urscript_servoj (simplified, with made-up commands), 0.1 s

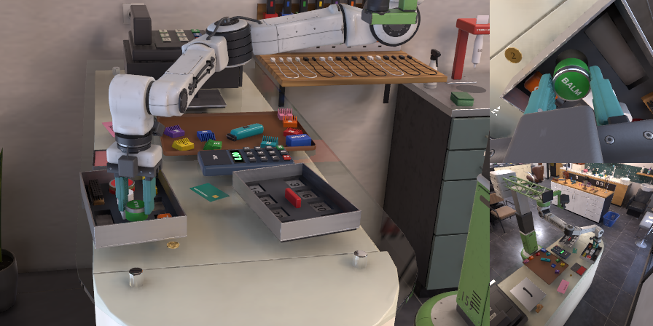R joints 8 81 -93 74 83 -84 -1, 922 248 1067, 0 0 -100, 93 -38 0, 42. Torso joints 585. Base. Camera 951 1457 1660, -18 -90 -38, -98 19 3
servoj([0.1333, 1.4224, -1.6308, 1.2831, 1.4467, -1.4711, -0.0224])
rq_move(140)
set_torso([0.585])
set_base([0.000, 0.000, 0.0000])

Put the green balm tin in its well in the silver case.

servoj([0.1310, 1.4194, -1.6316, 1.2778, 1.4451, -1.4693, -0.0240])
rq_move(153)
